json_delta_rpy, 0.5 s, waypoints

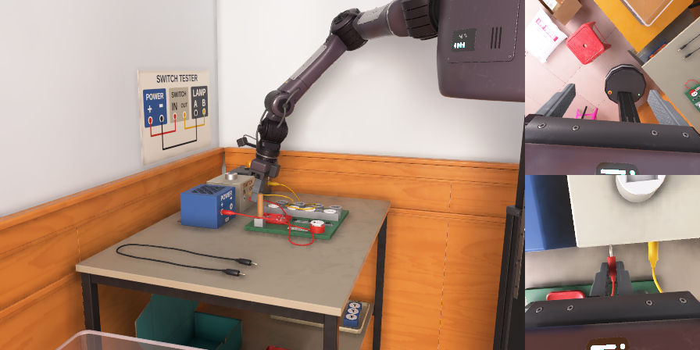R 345 -613 48, 20 -17 -97, -65 -76 0, 11. L 487 202 522, 0 0 -100, 0 -100 0, 110. Base. Camera 814 724 413, -34 -92 -21, -94 34 0

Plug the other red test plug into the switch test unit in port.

{"right": {"position": {"x": 16.8, "y": -14.6, "z": 0.8}, "rotation": {"roll": -0.6, "pitch": 0.1, "yaw": 0.0}, "grip": 0.00}, "left": {"position": {"x": -0.5, "y": 0.3, "z": 0.1}, "rotation": {"roll": -0.1, "pitch": 0.0, "yaw": 0.0}}, "base": {"forward": -0.1, "left": 0.1, "turn_left": 0.0}}
